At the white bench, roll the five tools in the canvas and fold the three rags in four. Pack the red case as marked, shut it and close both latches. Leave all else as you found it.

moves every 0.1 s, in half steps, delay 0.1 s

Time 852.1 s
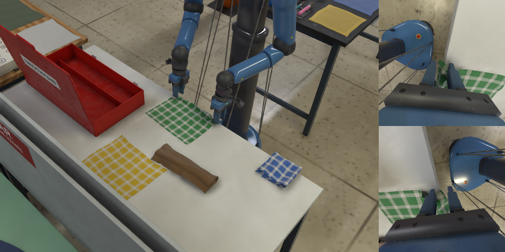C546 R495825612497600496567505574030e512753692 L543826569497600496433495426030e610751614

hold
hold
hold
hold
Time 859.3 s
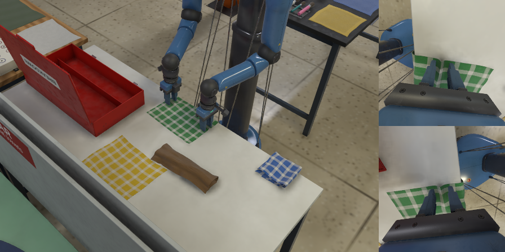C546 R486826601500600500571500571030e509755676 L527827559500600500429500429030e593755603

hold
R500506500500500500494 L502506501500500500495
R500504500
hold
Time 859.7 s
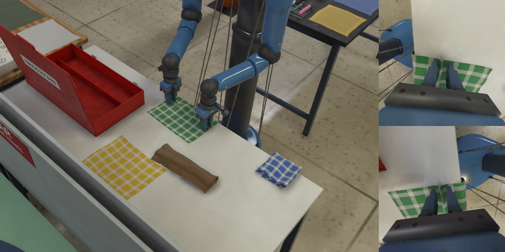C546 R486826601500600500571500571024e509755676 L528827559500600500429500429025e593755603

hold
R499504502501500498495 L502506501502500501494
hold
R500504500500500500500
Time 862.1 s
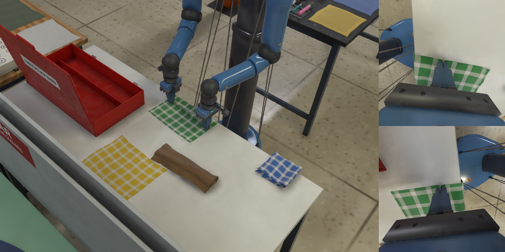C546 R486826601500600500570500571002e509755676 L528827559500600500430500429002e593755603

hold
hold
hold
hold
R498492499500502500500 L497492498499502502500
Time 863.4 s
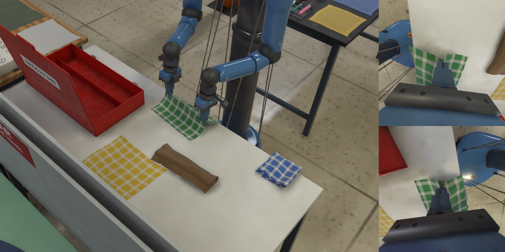C546 R484810599494600495574508567002e510755679 L523811555494600495426492434002e593755603

R483466492495512506500 L463466478495512506500
R485466493495512506500 L461466479495512506500
R484466495495514506500 L462466480495514506500
R484466495495514506500 L463466478495514506500
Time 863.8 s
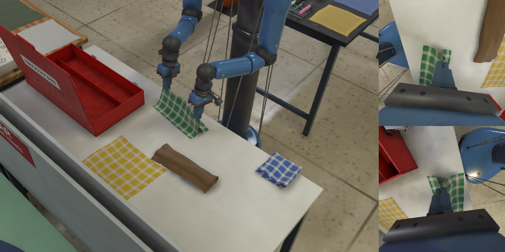C546 R481802597489599492579514559002e510755678 L515803551489599492420486441002e588755600

R485466493497514507500 L463466478497514507500
R483468492497514507500 L462468477497514507500
R483472492495514506500 L459472478495514506500
R481486492497514507500 L456484478495514506500
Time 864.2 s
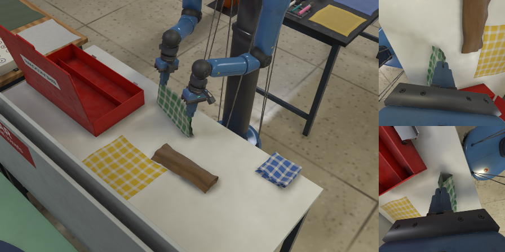C546 R477795596483598490584520550002e509755677 L507795546482598491415480451002e582755595

R480496489497516507500 L452496477497514507500
R480500489497516507500 L450500476497516507500
R480500489498516506500 L452500477497516507500
R482500491498514506500 L453500478497516507500
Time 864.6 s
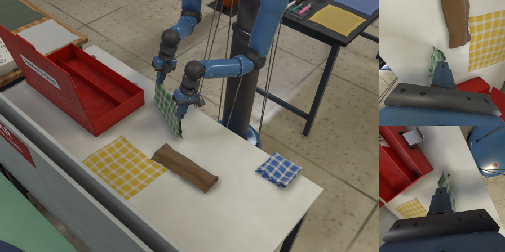C546 R473793594476597490588526539002e508755675 L496793541477597490411475461002e575753591

R483500492498514506500 L457498481498514506500
R488500493498512506500 L466498485498510506500
R491498495498508503500 L476498488498508506500
R494498498499504502500 L488500493
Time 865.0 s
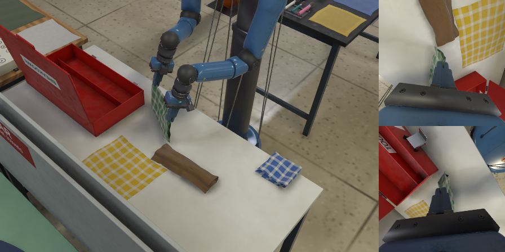C546 R469793592471595491591530529002e508755672 L487793536471595491409470471002e568752586

hold
hold
hold
hold
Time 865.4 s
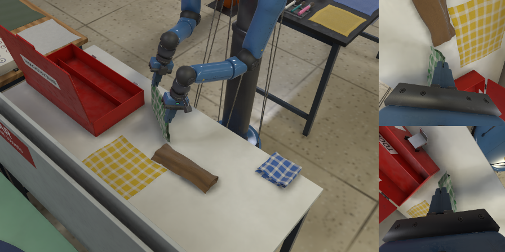C546 R469793591470595491591531527002e508755672 L485793535470595491409468473002e568752586

hold
hold
hold
hold
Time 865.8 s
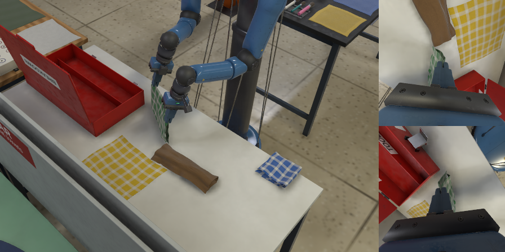C546 R469793591470595491591531527002e508755672 L485793535470595491409468473002e568752586

hold
hold
hold
hold
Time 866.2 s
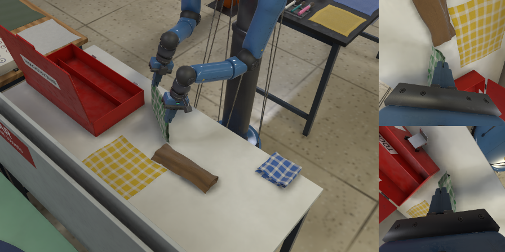C546 R469793592470595491591531527002e508755672 L485793535470595491409468473002e568752586

hold
hold
hold
hold
R503510500499500504500 L500508503499502502500
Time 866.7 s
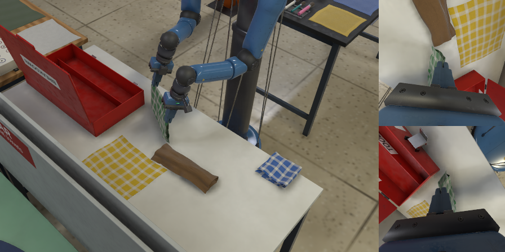C546 R469793592470595491591531527002e508755672 L485793535470595491409468473002e568752586

R504522501498500506500 L503518502498502503500
R515524504498500506500 L513522506499500504500
R525522507498500506500 L525522507498500506500
R532518511 L534518509498500506500
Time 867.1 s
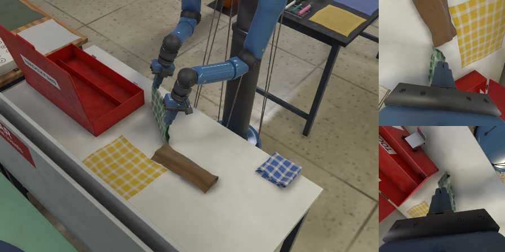C546 R471797592466594490590535527002e508755675 L487797536467594490410466474002e572753588

R537516512498500503500 L537516512499500504500
R535520510499500504500 L534522512499500504500
R531528509499500504500 L529526508499500504500
R528530510 L527530508498500503500
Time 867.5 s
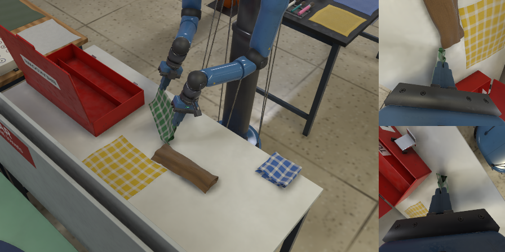C546 R478801594464593489589538526002e509755679 L494801538464593489411463474002e578754592

R527530508498500503500 L527530508498500503500
R527530508 L529530508499500504500
R528530510500500503500 L529530508
R528530510500500503500 L528530510499500502500
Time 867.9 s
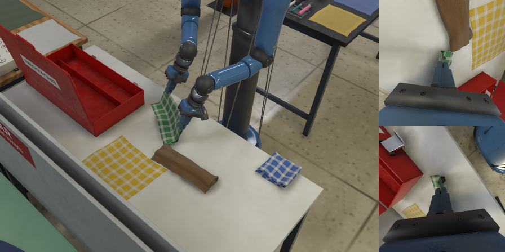C546 R484808596461591488588540526002e508754683 L500808540462592489412460475002e585755597

R529530508499500502500 L528530510499500502500
R528530507499500502500 L528532507500500503500
R528530507499500502500 L528532507
R527532508499500502500 L528530510499500502500
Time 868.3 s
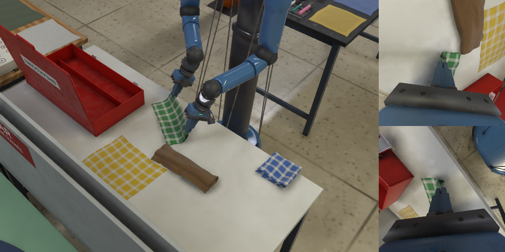C546 R490815598459591488587542526002e507754684 L507815542460591488413458475002e590755601

R528530510 L527530508498500503500
R529526508 L527528508
R527524508500500500500 L527522508
R521520506 L523518506
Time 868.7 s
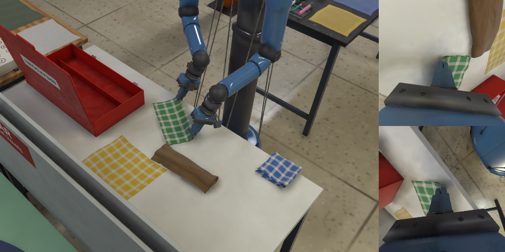C546 R496822600459590487586543525002e505754684 L513822544459590488413457475002e594755605

R516512505 L517514504
R510506503500500500500 L510508503
L503502502
hold
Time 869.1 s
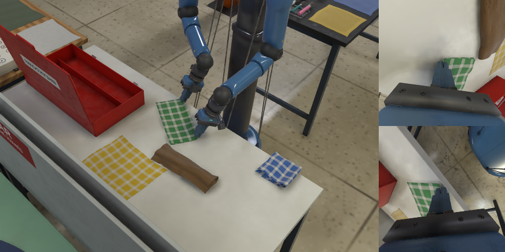C546 R500825601458590488586544526002e505754684 L517825545459590488413457475002e596754608

hold
R500500500500500500515 L500500500500500500516
hold
hold
hold
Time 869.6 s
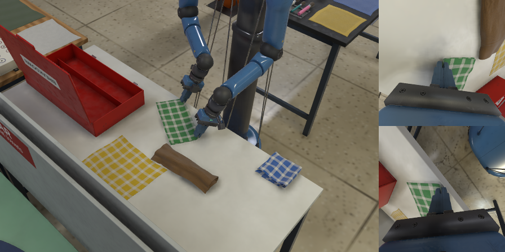C546 R500825601458590488586543526003e505754683 L517825545459590488413457475011e596754608

hold
hold
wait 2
R509494502502500497503 L507492501502500497500
R516486505503500493505 L515484504503500493504
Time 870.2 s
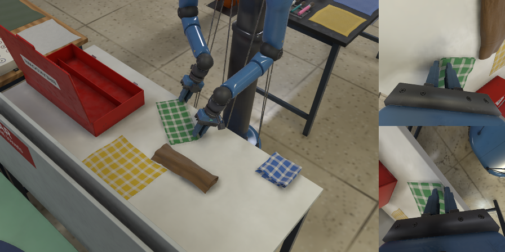C546 R500825601458590487586544525016e505754683 L517825545459590488413457475018e596754608

R521478506503500490500 L521476506503498490500
R522474507503500487500 L523472506504498488500
R516468505504500485500 L516468502504500485500
R506464502506500487500 L504464501504500485500
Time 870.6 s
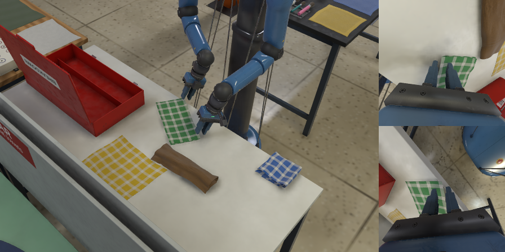C546 R504820602465593489589537526021e504754685 L521820546465593490411464473022e596754608

R502464501506500487500 L500462500503500487500
R500466500504500485500 L502464501504500488500
R500472500503500490500 L502472501504500488500
R502478501502500494500 L500480500503500493500
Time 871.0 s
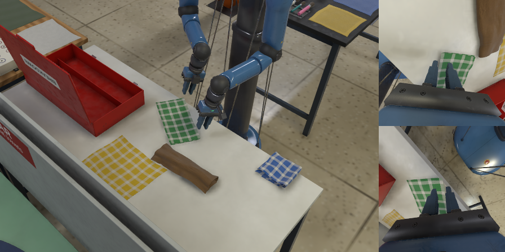C546 R505812602476597493593525528021e505754685 L522812546475597493408474472022e594755606

R502488501501500496500 L500488500
L500496500501500498500
R500500500
hold
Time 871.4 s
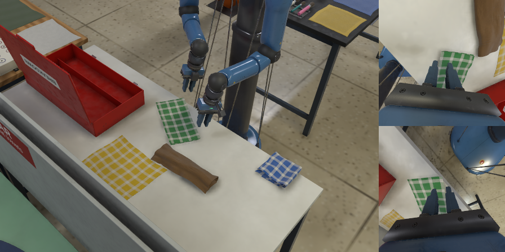C546 R505809602479598494594522528021e506754685 L522809546479598494407478472022e593755604

R500500497500498500500
R491498493501492498500 L502498504500492500500
R483496486501484498503 L504494511501484498503
R475492480501476498500 L508492516501478496500
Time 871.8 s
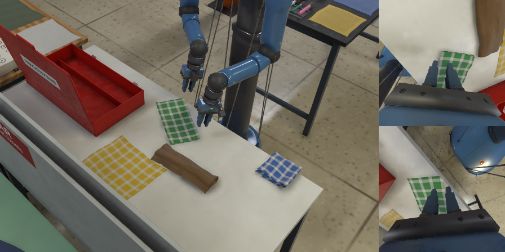C546 R504809602480598494593521531021e506754685 L522809546479598494407478469022e593755604

R470490476502472497505 L508494519501472496505
R467490474502470497500 L509494520502468497500
R467492474502468497500 L509492520502468497500
R467492474501468496500 L508492519502470497500
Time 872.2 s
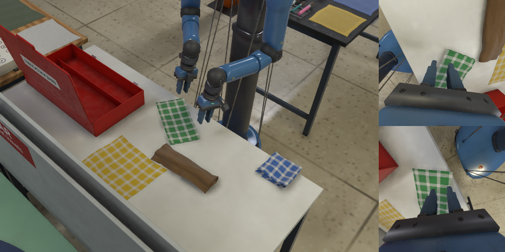C546 R498808597484598491585518549026e508754681 L524808550484598491415481451027e595754606

R469492475502470497504 L508492519501470496504
R472494475502470497500 L505494522504468495500
R476496473502468497500 L501496521504470495500
R480498471504468498500 L495500519504470498500
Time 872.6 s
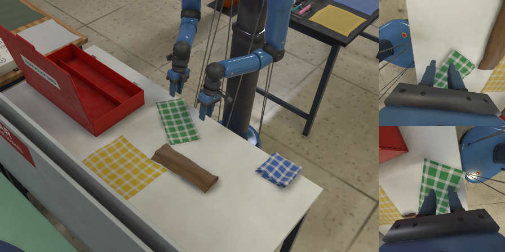C546 R491806591489599490571515569030e508755676 L525806555489599489429485431031e597754606

R481500469504470498504 L489502520504470498504
R484500469504470498500 L487502520505468497500
R484502469504470498500 L489500520505468497500
R484502469504470498500 L489502520504470498500
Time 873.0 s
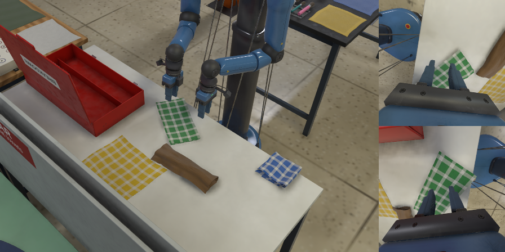C546 R487806584493599491553511584034e507755667 L523806559494599490447489416035e596754604

R485502470504470498504 L488502521506470499504
R484500472504468498500 L488502521507470498500
R484500472504468498500 L488502521505470497500
R487504472504470498500 L487504520504468498500
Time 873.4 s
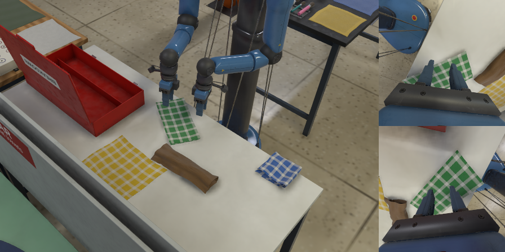C546 R483807577497600493531507595038e504754659 L521807564497600493468493405039e594755603

R490506474504470498504 L485506519504468501503
R493508477503470500500 L485508516504470501500
R497510478503470500500 L482510516503470500500
R499510479504468501500 L482510516503470500500
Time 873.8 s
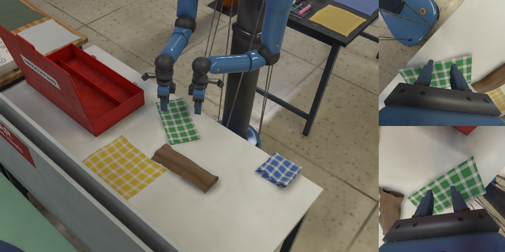C546 R481808571500600496508504600042e502752651 L518808568499600496492496400042e592755601

R497510478503468502500 L482510516504470501503
R496510479502472501500 L483510515504470501500
R498510483503474500503 L484510513504474501500
R498508486503478500500 L487508513503478500500
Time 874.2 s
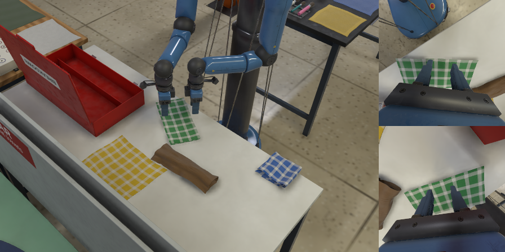C546 R480811567500600499484501599042e501751645 L514810572500600498516498401045e589755600

R499506489500484500500 L490504510503484500500
R499500494500492500500 L496502505502492501500
hold
R500500500 L502500501500500500500
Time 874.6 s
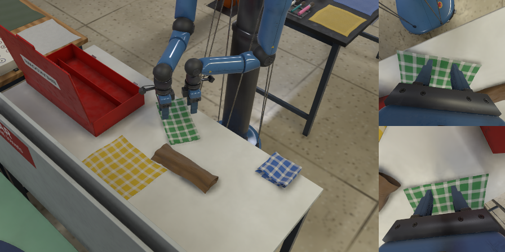C546 R480812564500600500472500596045e500749641 L511812574500600500528500404045e587755599

hold
hold
hold
R497500500 L497510500
R497502500 L493520499
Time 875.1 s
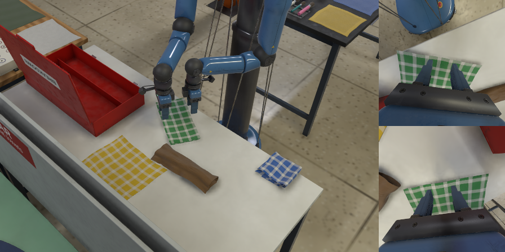C546 R480812564500600500472500596045e500749641 L511812574500600500528500404045e587755599

R496502499500502500500 L490530500
R493504499 L489536501500502500500
R491506498 L490538500
R491508498 L493538499
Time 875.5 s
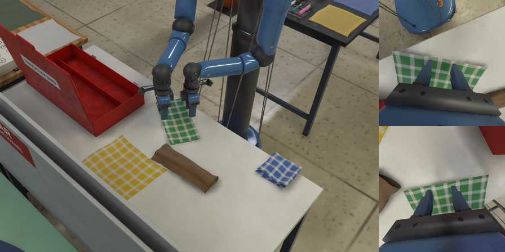C546 R479813564500600500473500596045e499749641 L510818574500600500527500404045e585755599

R493506499 L496532499
R494504501 L498520499
R497502500 L500510500
hold
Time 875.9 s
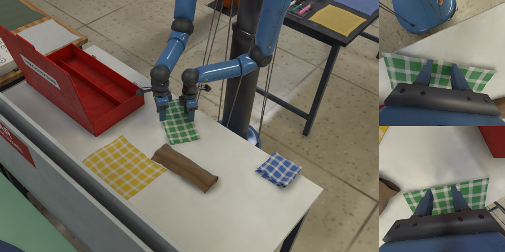C546 R477814564500600500473500596045e499749640 L508825573500600500527500404045e583755598

hold
hold
hold
L500502500
L500504500
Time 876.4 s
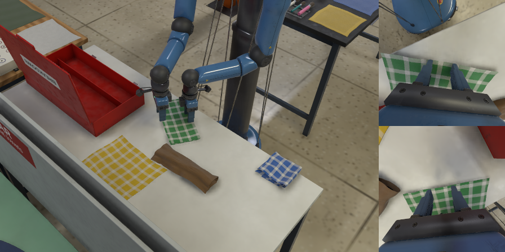C546 R477814564500600500473500596045e499749640 L508826573500600500527500404045e583755598

hold
L502502501500500500494
hold
hold
L500504500
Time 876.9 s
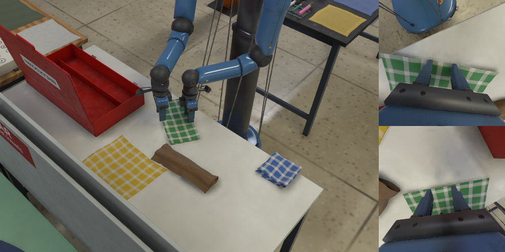C546 R477814564500600500473500596045e499749640 L508826573500600500527500404040e583755598

hold
hold
L501506498500500500495
hold
L502504501
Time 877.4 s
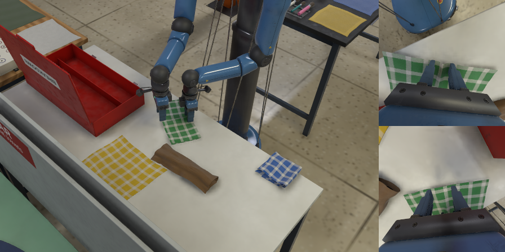C546 R477814564500600500473500596045e499749640 L508826573500600500527500404035e583755598

hold
L503506500500500497494
hold
L502506501500500500500
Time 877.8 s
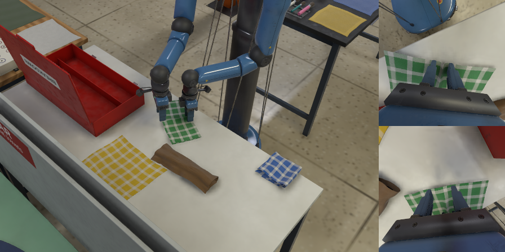C546 R477814564500600500473500596045e499749640 L508826573500600500527500404029e583755598

hold
L503504500500500500496
hold
hold
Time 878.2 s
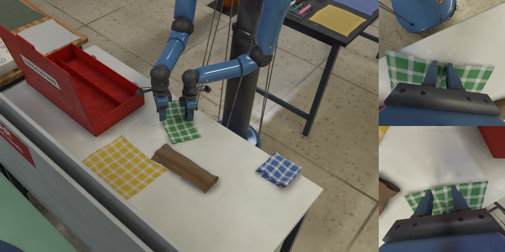C546 R477814564500600500473500596045e499749640 L508826573499600500527500404025e583755598

L502506501
L502506501501500498494
hold
hold
hold
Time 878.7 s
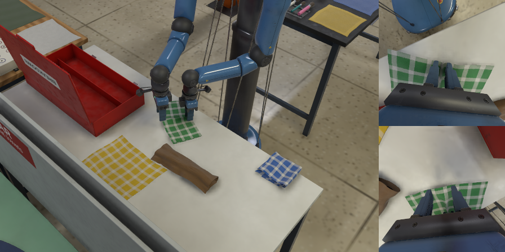C546 R477814564500600500473500596045e499749640 L508826573500600500527500404019e583755598

L503506500498500499494
hold
hold
hold
L503506500501500498495
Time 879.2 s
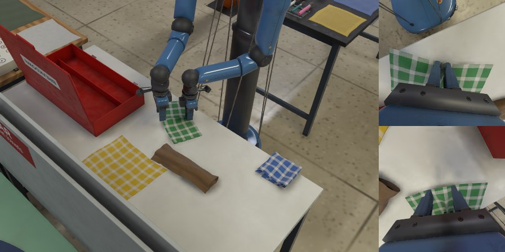C546 R477814564500600500473500596045e499749640 L508826573500600499527499404014e583755598

hold
hold
hold
L502506501500500500497
